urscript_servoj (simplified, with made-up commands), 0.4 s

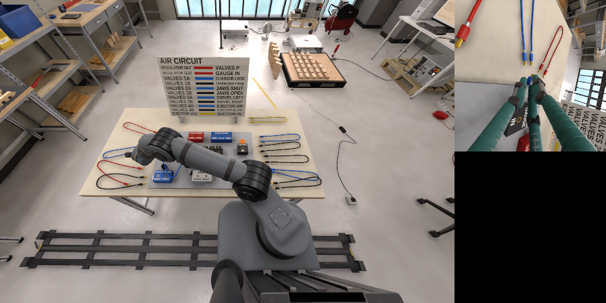R joints -35 -35 73 68 99 -33 5, 534 630 67, 64 36 -68, 22 76 61, 15. Torso joints 829. Base. Head 0 57. Camera 10 169 817, 54 0 -84, 0 -100 0
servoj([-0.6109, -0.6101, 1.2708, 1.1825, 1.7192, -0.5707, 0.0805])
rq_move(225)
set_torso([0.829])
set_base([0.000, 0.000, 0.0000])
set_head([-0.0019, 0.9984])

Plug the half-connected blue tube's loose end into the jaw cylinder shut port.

servoj([-0.6348, -0.5789, 1.1514, 1.2678, 1.7755, -0.5663, 0.0078])
rq_move(254)
